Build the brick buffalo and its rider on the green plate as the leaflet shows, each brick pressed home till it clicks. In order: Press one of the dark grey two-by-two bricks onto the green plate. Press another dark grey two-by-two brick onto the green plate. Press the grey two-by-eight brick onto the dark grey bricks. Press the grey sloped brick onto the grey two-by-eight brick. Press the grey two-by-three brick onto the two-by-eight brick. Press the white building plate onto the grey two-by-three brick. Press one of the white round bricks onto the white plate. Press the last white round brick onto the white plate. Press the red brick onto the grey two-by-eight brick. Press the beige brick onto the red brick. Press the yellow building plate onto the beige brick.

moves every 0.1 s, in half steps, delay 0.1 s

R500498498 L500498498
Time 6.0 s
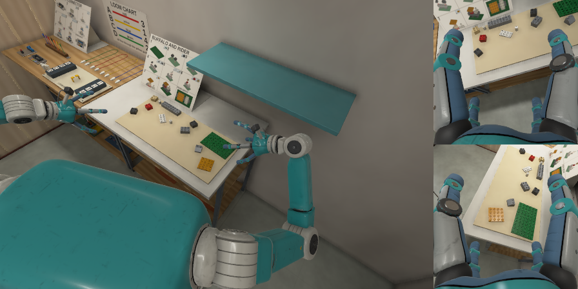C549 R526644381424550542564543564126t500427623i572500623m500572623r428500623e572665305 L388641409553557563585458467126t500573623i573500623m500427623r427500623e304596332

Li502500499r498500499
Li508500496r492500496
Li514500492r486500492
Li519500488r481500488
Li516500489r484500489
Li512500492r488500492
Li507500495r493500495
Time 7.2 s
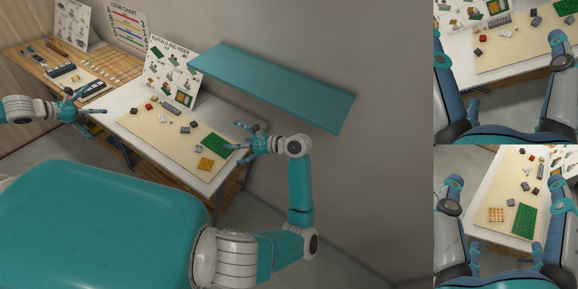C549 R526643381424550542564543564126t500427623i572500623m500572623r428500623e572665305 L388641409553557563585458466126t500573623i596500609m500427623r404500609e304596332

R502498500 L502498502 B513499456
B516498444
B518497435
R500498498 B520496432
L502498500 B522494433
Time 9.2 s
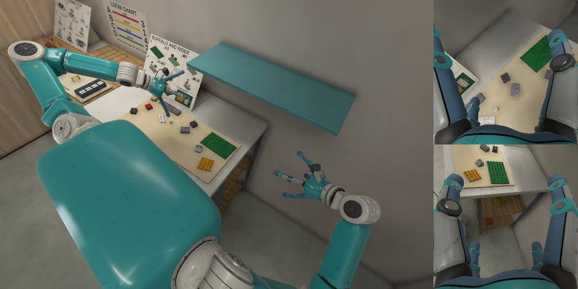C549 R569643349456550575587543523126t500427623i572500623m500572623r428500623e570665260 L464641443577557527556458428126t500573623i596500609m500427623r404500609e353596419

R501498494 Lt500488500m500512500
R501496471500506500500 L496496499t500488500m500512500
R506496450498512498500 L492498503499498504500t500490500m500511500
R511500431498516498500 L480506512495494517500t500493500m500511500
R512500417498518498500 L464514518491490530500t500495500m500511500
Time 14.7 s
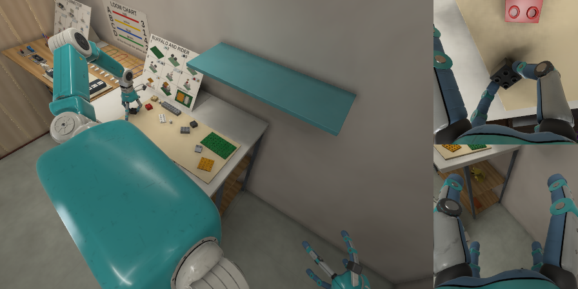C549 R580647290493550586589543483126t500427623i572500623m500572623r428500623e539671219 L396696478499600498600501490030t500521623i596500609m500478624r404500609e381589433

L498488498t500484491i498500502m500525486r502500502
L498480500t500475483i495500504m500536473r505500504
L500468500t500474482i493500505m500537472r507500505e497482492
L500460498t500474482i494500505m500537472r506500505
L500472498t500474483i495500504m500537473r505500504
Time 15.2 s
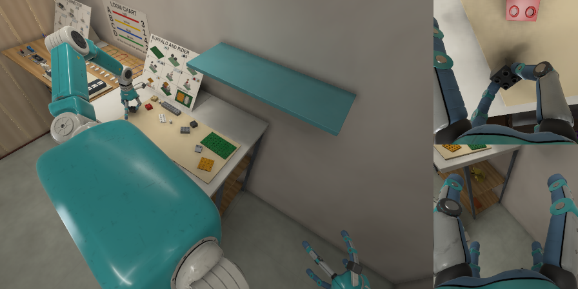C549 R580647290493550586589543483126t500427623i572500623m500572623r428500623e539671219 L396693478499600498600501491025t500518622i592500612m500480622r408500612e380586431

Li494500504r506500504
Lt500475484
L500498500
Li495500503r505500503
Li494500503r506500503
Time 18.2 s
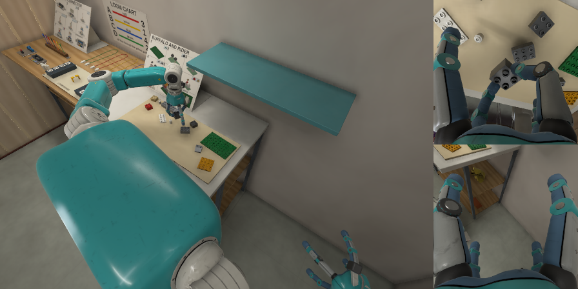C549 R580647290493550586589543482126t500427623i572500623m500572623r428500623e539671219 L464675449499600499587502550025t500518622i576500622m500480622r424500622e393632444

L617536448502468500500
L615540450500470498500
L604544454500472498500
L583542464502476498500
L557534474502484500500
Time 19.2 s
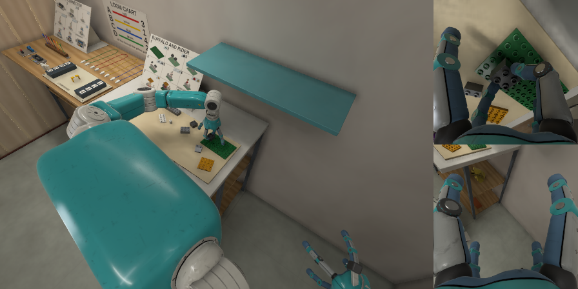C549 R580647290493550586589543483126t500427623i572500623m500572623r428500623e539671219 L503692432499600500563501577025t500518622i576500622m500480622r424500622e431645438

hold
hold
L502502500
L504506501500502500500
L502506502
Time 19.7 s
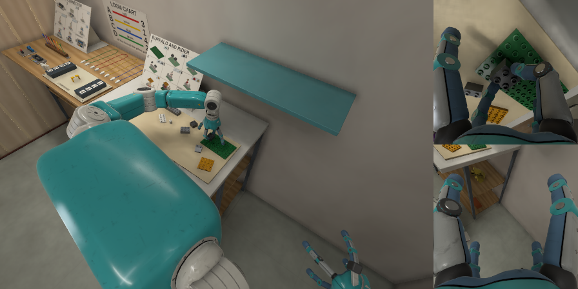C549 R580647290493550586589543483126t500427623i572500623m500572623r428500623e539671219 L503692433499600500563500577025t500518622i576500622m500480622r424500622e431645438

L500504500
L500504498
L500506498
L498510500
L498512500
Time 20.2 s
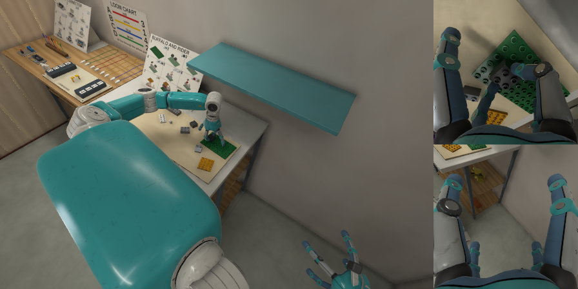C549 R580647290493550586589543483126t500427623i572500623m500572623r428500623e539671219 L504694433499600500564500577025t500518622i576500622m500480622r424500622e432646438

L498518500
L498520500
L498516500
hold
hold
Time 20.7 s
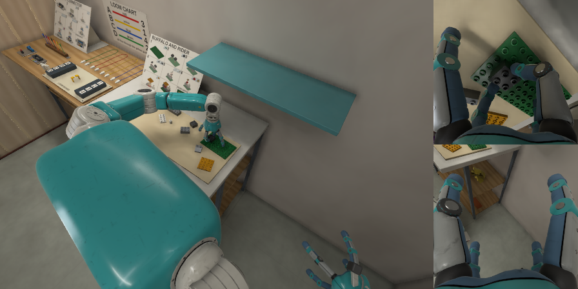C549 R580647290493550587589543483126t500427623i572500623m500572623r428500623e539671219 L504696433500600500564500577025t500518622i576500622m500480622r424500622e432646437

L498506498
L500498498500500500500
L499496492
L499498484
L498498478
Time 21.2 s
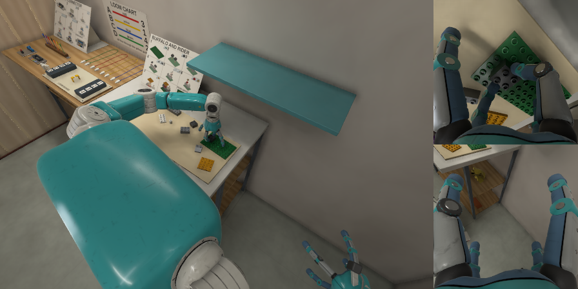C549 R580647290493550586589543483126t500427623i572500623m500572623r428500623e539671219 L504695432500600500564500577025t500518622i576500622m500480622r424500622e431646438

L498498478
L500498486
hold
hold
hold
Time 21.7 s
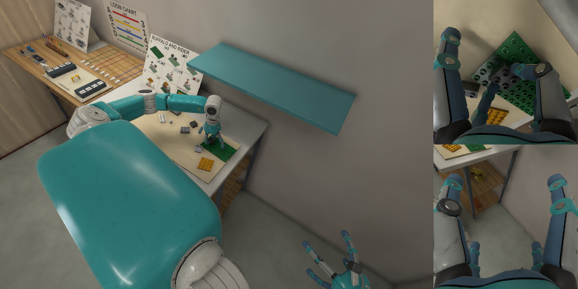C549 R580647290493550586589543483126t500427623i572500623m500572623r428500623e539671219 L504695429500600500564500577025t500518622i576500622m500480622r424500622e432647437

Lt500486493m500522489
Lt500501500m500501500
Lt500502500m500499500
L500500500t500502500m500497500
Lt500503500m500497500
Lm500497500
hold
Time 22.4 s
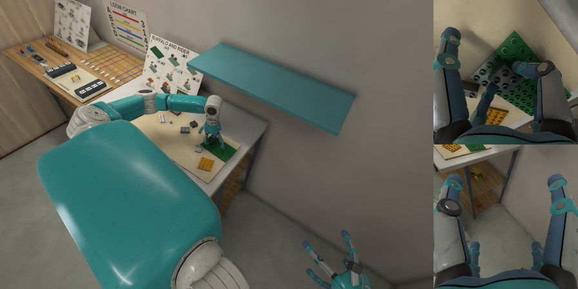C549 R580647290493550586589543483126t500427623i572500623m500572623r428500623e539671219 L504695429500600500564500577031t500521622i576500622m500477623r424500622e432647437

Lt500502500i508500496m500498500r492500496
Lt500503500i512500494r488500494
Li515500491r485500491
Li513500491m500499500r487500491
Li508500493r492500493
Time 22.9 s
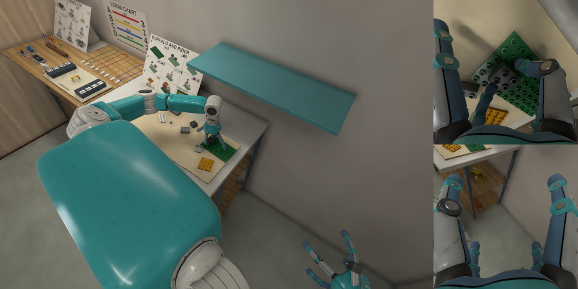C549 R580647290493550586589543483126t500427623i572500623m500572623r428500623e539671219 L504695429500600500564500577038t500526623i588500615m500474623r412500615e432647437

L498488498i506500495r494500495
L498476498i505500495r497500497
L493472505504502497500t500501501i505500495r497500497
L483476517511504490500i503500497r497500497
L469480534519508483500i503500497
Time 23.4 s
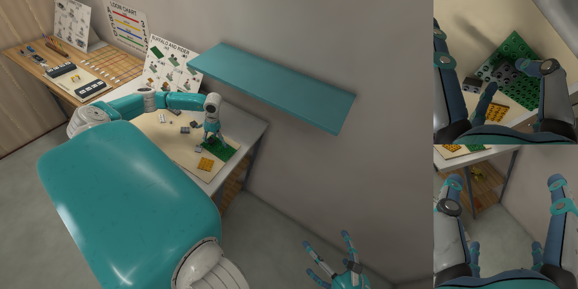C549 R580647290493550586589543483126t500427623i572500623m500572623r428500623e539671219 L503691429502600502565497576040t500527623i593500611m500474623r408500612e431646438

L455482548528512475500r494500495
L442480563529516481500
L430482577522520498500r497500497
L432488580510518521500r498500498
L443498572494514537500
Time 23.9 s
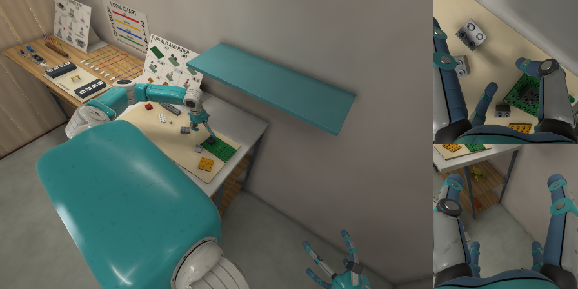C549 R580647290493550586589543483126t500427623i572500623m500572623r428500623e539671219 L488687446514597522573475563040t500527624i593500611m500474623r405500609e411641443

L458506554488510538500r497500497
L471512535490506528500r497500497
L483514521497504517500
L491512508499502508500
L496506503r498500498
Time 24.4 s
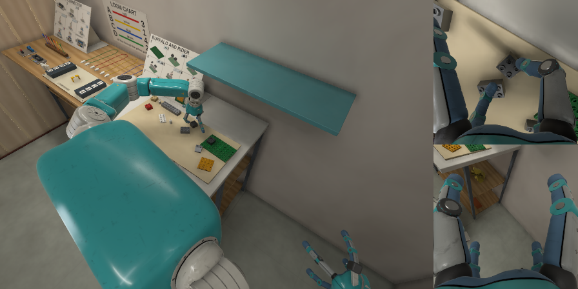C549 R580647290493550586589543483126t500427623i572500623m500572623r428500623e539671219 L479690457490598515581499558040t500527624i593500611m500474623r406500610e412636445

L498502500
hold
hold
L504508499
L506520501498498498500
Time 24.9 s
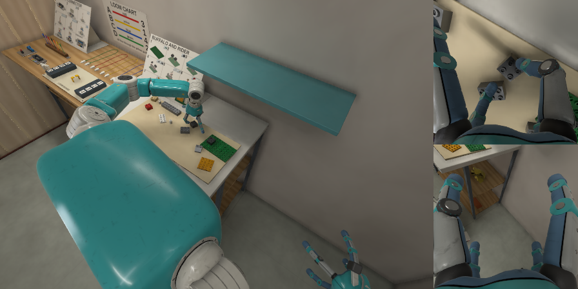C549 R580647290493550586589543483126t500427623i572500623m500572623r428500623e539671219 L479691457489598515581500558040t500527624i593500611m500474623r406500611e412636444

L506524501
L502520500
hold
hold
hold
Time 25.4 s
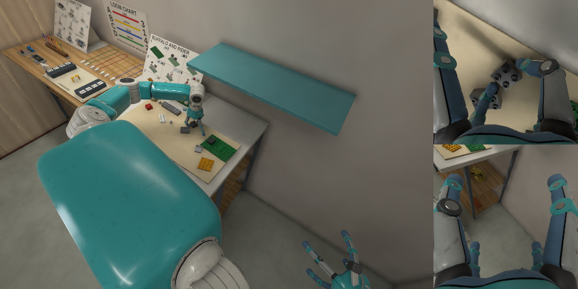C549 R580647290493550586589543483126t500427623i572500623m500572623r428500623e539671219 L480696458490598514581500559040t500527624i593500611m500474623r406500611e413639444

hold
L500498500t500495500m500504500
Lt500494500m500505500
Lt500494500
Lt500494500m500505500
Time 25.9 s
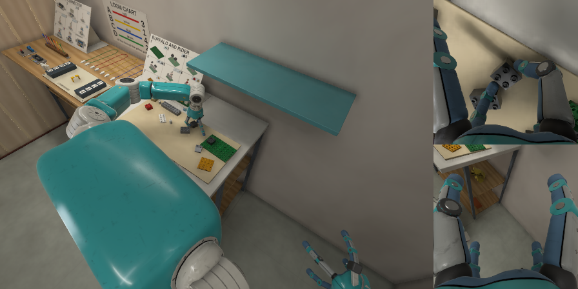C549 R580647290493550586589543483126t500427623i572500623m500572623r428500623e539671219 L480696458490598514581500559033t500523624i593500611m500477623r406500611e413639444

Lt500494500m500505500
Lt500498499m500502499
Lt500488494i502500498m500517492r499500499
Lt500478486i499500500m500530480r502500501
Lt500472481i497500503m500538472r504500503
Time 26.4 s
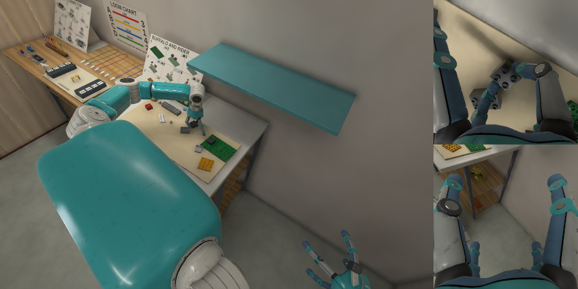C549 R580647290493550586589543483126t500427623i572500623m500572623r428500623e539671219 L480696458490598514581500559027t500519623i593500612m500479623r406500611e413639444

Li496500503r505500504
L498496500t500474483i496500503r504500503
L498488500i496500503r502500502
L500478500i496500503r502500501
L500466498
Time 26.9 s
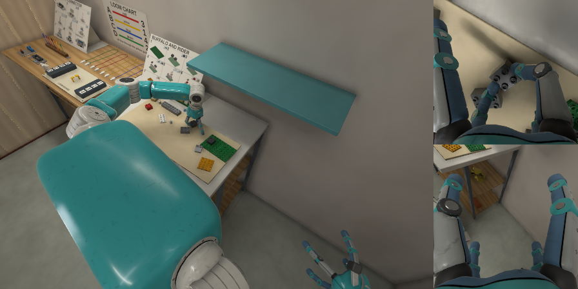C549 R580647290493550586589543483126t500427623i572500623m500572623r428500623e539671219 L480695458490598514581500559025t500518622i587500616m500479622r414500617e413639444

L500462498
L498474498r503500502
L500488500r505500503
hold
Lr502500501
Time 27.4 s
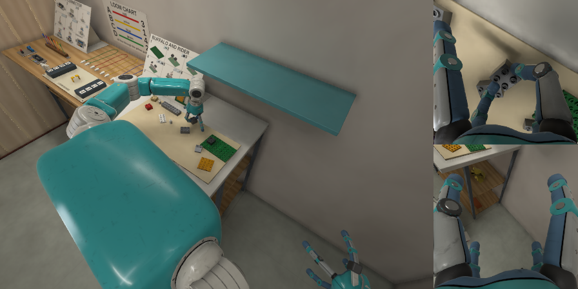C549 R580647290493550586589543483126t500427623i572500623m500572623r428500623e539671219 L480689458490598514581500559025t500518622i584500618m500479622r417500619e413636445

hold
Lr501500500
L503494493502500498500
L522486472506496487500r502500501
L544478446512492476500r503500501
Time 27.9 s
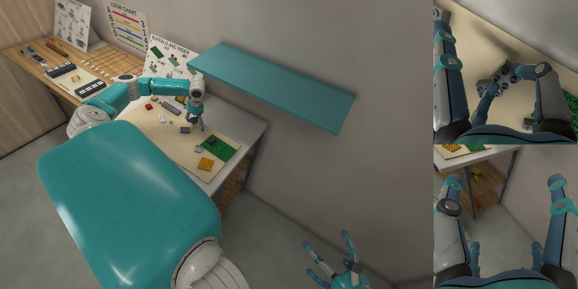C549 R580647290493550586589543483126t500427623i572500623m500572623r428500623e539671219 L481689457492598515580498559025t500518622i584500618m500479622r421500620e413636445

L562476425512490465500e511526492
L575478413510488460500
L583486405500486476500m500537472r502500501
L587492404489484498500
L582502411484482523500e630494466
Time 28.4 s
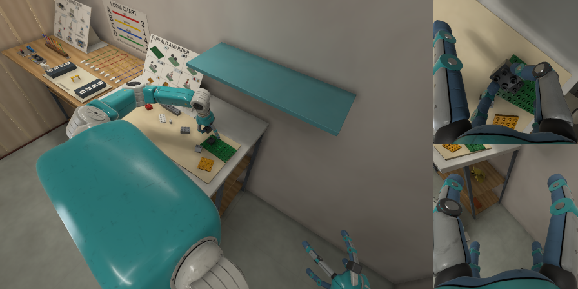C549 R580647290493550586589543483126t500427623i572500623m500572623r428500623e539671219 L501684435514597521570475567025t500518622i584500618m500480622r424500621e420642442

L572512423482484537500e639466458
L555522442488488535500e613464459
L536530460494490523500e575488461
L519530479498494511500
L507522491499498504500
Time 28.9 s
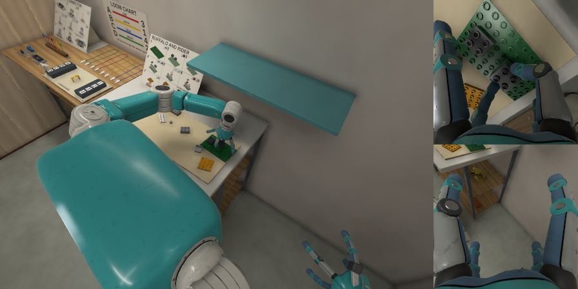C549 R580647290493550586589543483126t500427623i572500623m500572623r428500623e539671219 L515690419487599511564500577025t500518622i584500618m500480622r425500622e451637432

L502512498
L500502500
hold
hold
L500502500
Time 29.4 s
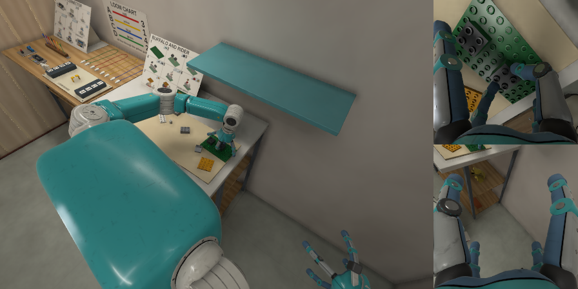C549 R580647290493550586589543483126t500427623i572500623m500572623r428500623e539671219 L516693418486598510563501577025t500518622i584500618m500480622r425500622e453639430

L500506500
L500506500
L500504500
L500508500
L500514500
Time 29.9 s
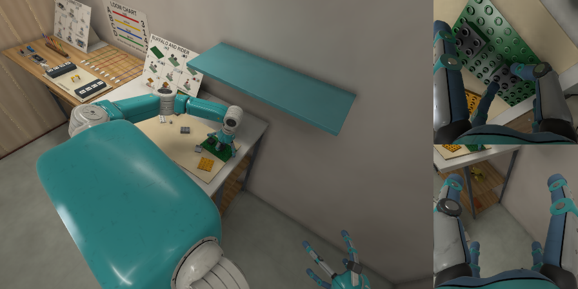C549 R580647290493550586589543483126t500427623i572500623m500572623r428500623e539671219 L516694418486598510563501577025t500518622i584500618m500479622r425500622e453639430

L498518500
L498520500
L498516500
L498516500500500502500t500476484m500537473
Lt500475483m500537474
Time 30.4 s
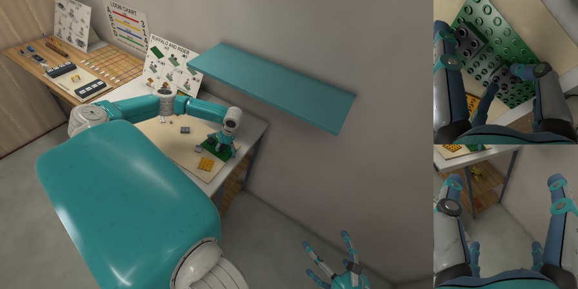C549 R580647290493550587589543483126t500427623i572500623m500572623r428500623e539671219 L516695418486598511563500577025t500517622i584500618m500479622r425500622e453640429

hold
L498514498t500480489m500530483
L498506498t500493497m500511496
L500498498500500500500t500501500m500500501
L500498500t500502500m500498500
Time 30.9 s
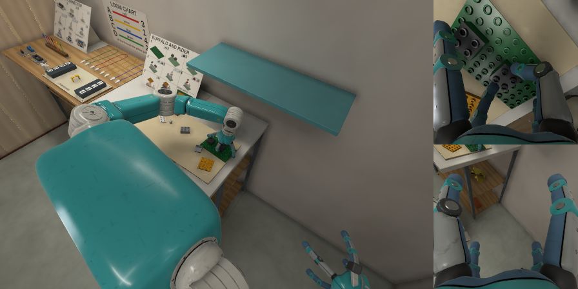C549 R580647290493550586589543483126t500427623i572500623m500572623r428500623e539671219 L516695418486598511563501577026t500518622i584500618m500479622r425500622e453640429

L500496500t500503500m500497500
L498484500t500503500m500497500
L496470503502500498500t500512500i506500496m500490500r490500495
L486468513503500493500t500511501i505500496r486500492
L470472525502500488500i509500493m500493501r484500490
